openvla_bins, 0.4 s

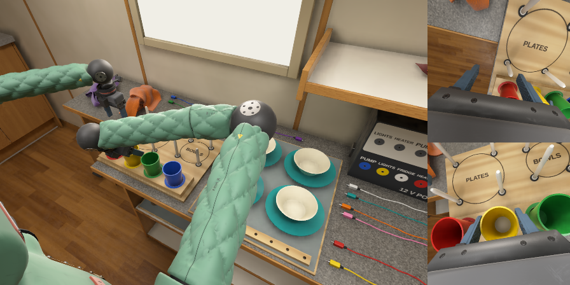R -314 30 961, 31 22 92, 87 32 -37, 68. L -409 -110 1049, 3 72 69, 87 32 -37, 82. Base. Camera 765, -3 -72 -69

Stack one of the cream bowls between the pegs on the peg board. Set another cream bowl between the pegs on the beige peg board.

128 123 123 128 128 128 190 129 126 124 128 128 128 190 128 128 128
